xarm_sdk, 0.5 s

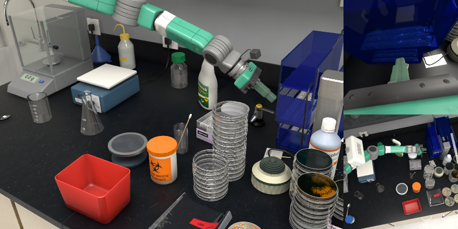R 781 237 134, 78 15 -61, 19 -98 0, 0. Camera 1117 -776 675, -50 71 -50, 83 56 -5
arm.set_servo_cartesian([781.2, 237.3, 134.2, 179.7, -52.6, 11.1])
arm.set_gripper_position(0)

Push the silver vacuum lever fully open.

arm.set_servo_cartesian([787.4, 240.2, 97.1, 179.9, -53.2, 10.9])
arm.set_gripper_position(3)
